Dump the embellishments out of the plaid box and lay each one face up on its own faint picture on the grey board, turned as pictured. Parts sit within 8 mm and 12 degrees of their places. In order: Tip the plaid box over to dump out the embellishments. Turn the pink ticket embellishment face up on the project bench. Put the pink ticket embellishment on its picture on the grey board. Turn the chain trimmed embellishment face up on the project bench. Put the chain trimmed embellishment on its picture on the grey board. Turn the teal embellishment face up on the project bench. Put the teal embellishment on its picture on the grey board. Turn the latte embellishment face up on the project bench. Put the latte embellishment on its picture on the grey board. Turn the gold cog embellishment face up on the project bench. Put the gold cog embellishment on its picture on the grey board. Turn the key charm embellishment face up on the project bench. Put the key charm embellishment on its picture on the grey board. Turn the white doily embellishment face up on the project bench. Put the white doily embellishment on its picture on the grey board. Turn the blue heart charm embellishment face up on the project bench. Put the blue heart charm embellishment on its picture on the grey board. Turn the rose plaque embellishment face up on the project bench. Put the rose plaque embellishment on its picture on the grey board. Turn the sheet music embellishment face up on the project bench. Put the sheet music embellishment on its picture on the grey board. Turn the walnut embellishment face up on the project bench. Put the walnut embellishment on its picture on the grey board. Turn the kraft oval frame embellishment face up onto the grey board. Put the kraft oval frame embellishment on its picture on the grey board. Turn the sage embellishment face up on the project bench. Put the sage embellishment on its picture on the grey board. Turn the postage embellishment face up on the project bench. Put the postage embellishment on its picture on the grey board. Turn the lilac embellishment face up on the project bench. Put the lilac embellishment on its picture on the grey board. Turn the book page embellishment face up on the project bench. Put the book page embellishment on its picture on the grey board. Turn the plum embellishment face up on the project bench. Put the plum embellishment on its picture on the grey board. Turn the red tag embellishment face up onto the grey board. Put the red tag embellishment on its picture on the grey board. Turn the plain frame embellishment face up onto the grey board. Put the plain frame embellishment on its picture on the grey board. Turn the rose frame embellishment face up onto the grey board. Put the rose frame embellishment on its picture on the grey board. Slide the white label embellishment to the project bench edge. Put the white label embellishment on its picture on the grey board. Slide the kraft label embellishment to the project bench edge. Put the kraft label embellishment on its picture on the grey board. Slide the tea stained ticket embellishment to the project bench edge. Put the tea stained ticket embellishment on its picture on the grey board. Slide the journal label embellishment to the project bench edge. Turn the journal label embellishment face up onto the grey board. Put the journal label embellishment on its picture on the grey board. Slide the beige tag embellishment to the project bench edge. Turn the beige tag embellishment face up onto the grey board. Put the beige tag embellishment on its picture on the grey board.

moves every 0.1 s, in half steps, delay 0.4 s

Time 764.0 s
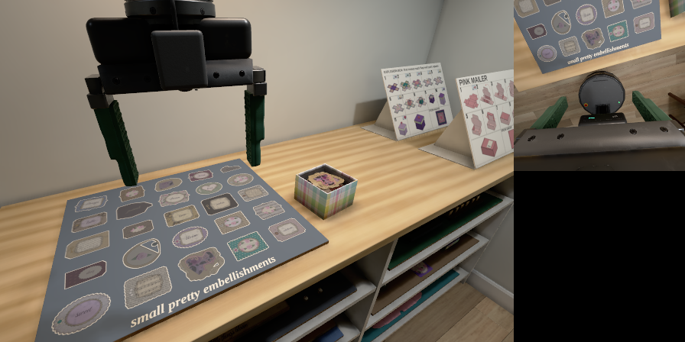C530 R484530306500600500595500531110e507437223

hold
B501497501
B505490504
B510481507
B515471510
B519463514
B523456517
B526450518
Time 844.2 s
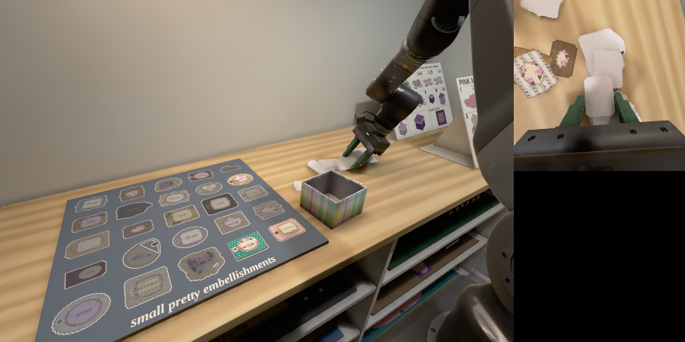C530 R574595435460589520477469592050e579472364

R501474498
R499480498
R499490498
hold
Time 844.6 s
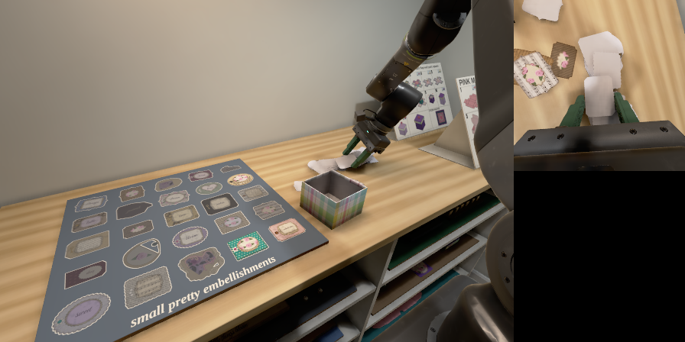C530 R574592435460589520477469592050e579470363

hold
R497482497499500498496
R489464499500500492508
R470450498502498477500
R449448497504496460500
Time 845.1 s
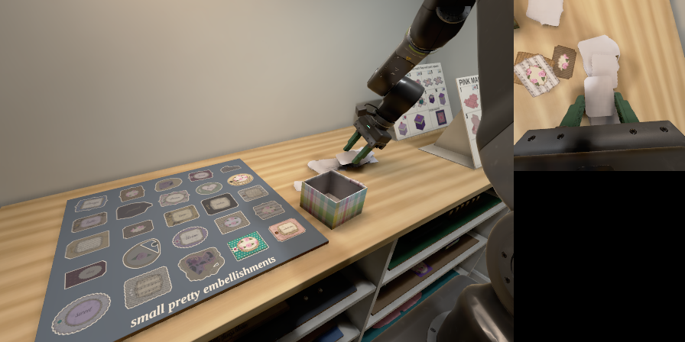C530 R574590435460589520477469592050e579469362

R437458498505496449500
R434472499508494444500
R434482499512492443500
R434488501516492444500
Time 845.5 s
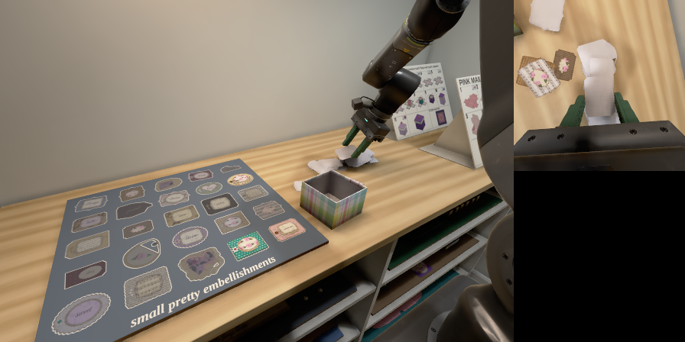C530 R570582435471593521472471592049e570462354

R432492502519490445500
R432496500519488445500
R434500499522488444500
R436502502525486446500
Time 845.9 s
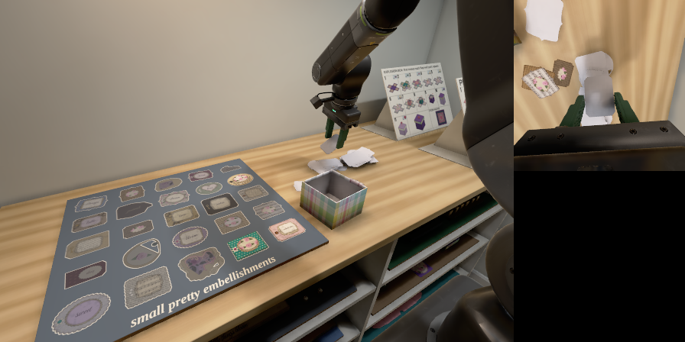C530 R555576435511596526457480588050e551460349

R436504502525484448500
R434506501528482449500
R434514501532482450500
R438526500533482454500
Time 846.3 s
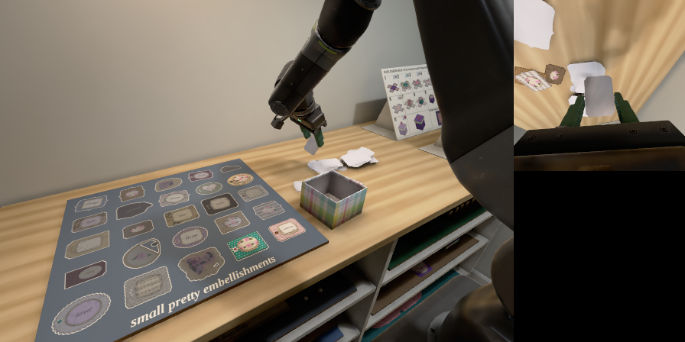C530 R542576435542582540445488582050e539465349

R451544501526484464500
R469558500517490477500
R485548498509494487500
R495528495503498497516
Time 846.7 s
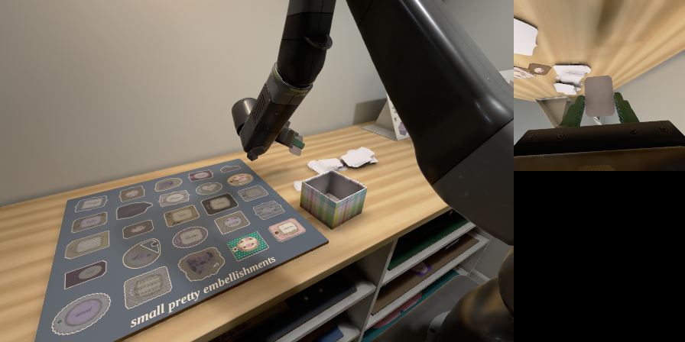C530 R525579435563545564430496571050e517483354

R500510494
hold
R502500499
R502498499496500501500
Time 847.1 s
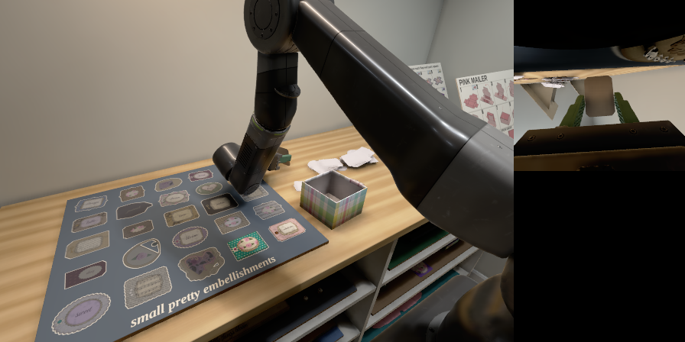C530 R518589435564527572425500566050e511495358

R502490499488500509500
R502482499477500521497
R501488496463500533500
R496498493455500541496
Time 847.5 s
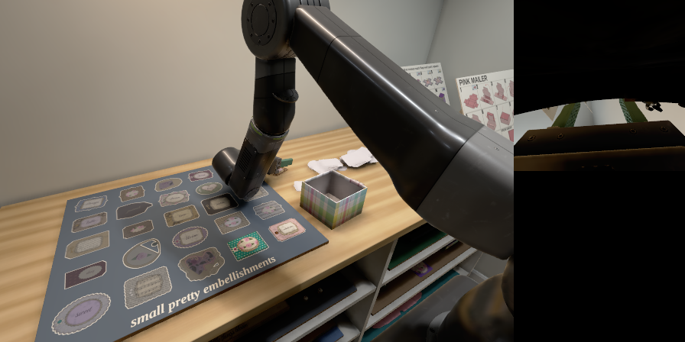C530 R518590435564527572425500566066e510496358

R493506489451502542500
R493510489451502542500
R494512491452500544497
R495512491452500544500
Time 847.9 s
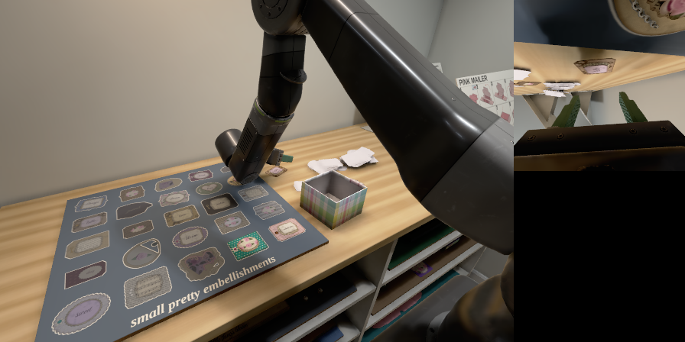C530 R518589434556554563425501566066e517482353

R495514489452500544497
R493514489453500541500
R493512489458500536497
R494510491467500530500
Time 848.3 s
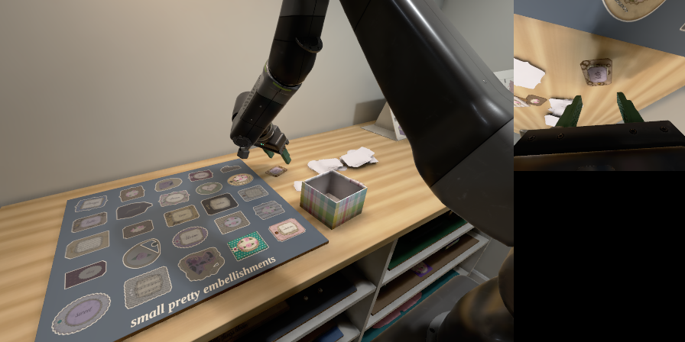C530 R516591433533587536425500566059e525475353

R497504495482500517497
hold
R501498496500500500497
hold
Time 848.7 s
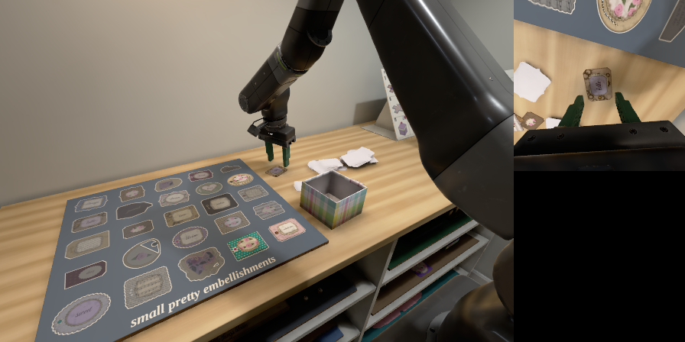C530 R515594431508599508425500566053e531477358

R499500498500500500497
R497508495
R493516489500498500500
R494518491
